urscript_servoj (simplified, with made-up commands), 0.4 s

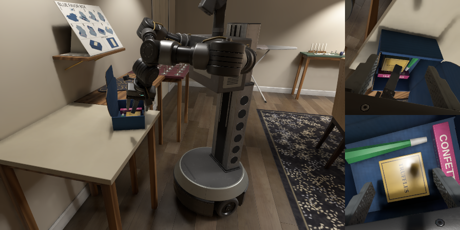R joints 111 -15 -117 85 -68 3 23, 551 53 830, 36 -8 -93, -23 -97 0, 86. L joints 104 46 -98 100 -61 21 51, 562 219 898, 10 -49 -86, 97 -13 19, 70. Torso joints 591. Base. Camera 709 1022 1242, -33 -84 -43, -93 36 1
right: servoj([1.9396, -0.2678, -2.0457, 1.4777, -1.1811, 0.0538, 0.4032])
right: rq_move(55)
left: servoj([1.8097, 0.8100, -1.7115, 1.7526, -1.0649, 0.3628, 0.8889])
left: rq_move(92)
set_torso([0.591])
set_base([0.000, 0.000, 0.0000])

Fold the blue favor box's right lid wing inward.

right: servoj([1.9718, -0.1602, -1.9624, 1.4615, -1.2422, 0.2516, 0.5065])
right: rq_move(69)
left: servoj([1.8105, 0.8098, -1.7111, 1.7538, -1.0654, 0.3622, 0.8902])
set_base([0.000, 0.000, 0.0003])
